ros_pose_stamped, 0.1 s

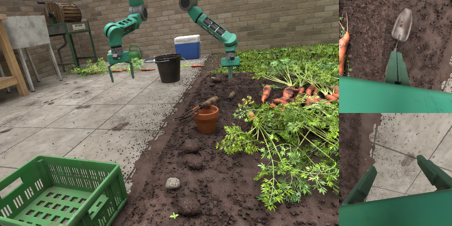R 287 -337 352, 2 1 -100, 25 -97 0, 104. L 151 317 217, 32 -13 -94, -43 -90 -2, 0. Base. Camera 1549 -123 626, -92 1 -38, 7 99 -12
right_pose: {position: {x: 0.2869, y: -0.3368, z: 0.3524}, orientation: {x: -0.992, y: -0.124, z: -0.012, w: 0.001}}
right_gripper: {position: 0.1040}
left_pose: {position: {x: 0.1509, y: 0.3165, z: 0.2174}, orientation: {x: 0.960, y: -0.217, z: 0.175, w: 0.027}}
left_gripper: {position: 0.0000}
base: {forward: 0.0000, left: 0.0000, turn_left: 0.000}

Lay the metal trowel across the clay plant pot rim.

left_pose: {position: {x: 0.1470, y: 0.3174, z: 0.2143}, orientation: {x: 0.959, y: -0.223, z: 0.175, w: 0.030}}
